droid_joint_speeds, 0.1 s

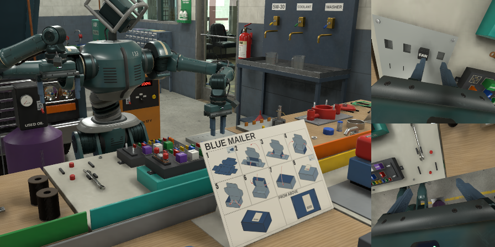R joints 109 77 -79 119 -71 113 -132, 336 -338 1125, 1 0 -100, -2 -100 0, 110. L joints 76 51 -78 101 81 -92 47, 469 249 927, 0 0 -100, -1 -100 0, 38. Torso joints 402. Base. Camera 1672 -718 1431, -79 53 -29, 56 83 0

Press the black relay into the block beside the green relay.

[0.00, 0.00, 0.00, 0.00, 0.00, 0.00, 0.00, 0.00, -0.10, 0.13, -0.01, -0.16, -0.05, 0.13, -0.28, 0.66, 0.000, 0.000, 0.000, 0.00]
